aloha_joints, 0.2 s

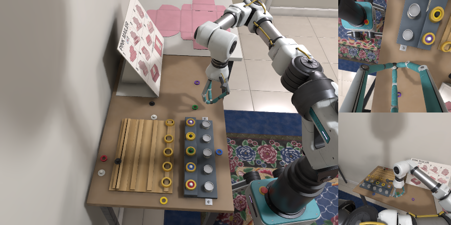R joints 111 86 -81 133 -80 101 -104, 362 -309 58, 0 0 -100, 88 -48 0, 12, tips 0 -12 199, 11 7 200, -11 6 200. Torso joints 163. Camera 651 394 907, -10 -61 -79, -99 14 2
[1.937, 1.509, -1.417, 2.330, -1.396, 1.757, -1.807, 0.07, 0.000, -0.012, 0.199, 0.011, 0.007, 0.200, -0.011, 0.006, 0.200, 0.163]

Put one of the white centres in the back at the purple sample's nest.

[1.986, 1.267, -1.481, 2.301, -1.384, 1.719, -1.594, 0.00, 0.000, -0.004, 0.197, 0.000, 0.001, 0.196, -0.001, 0.001, 0.196, 0.163]
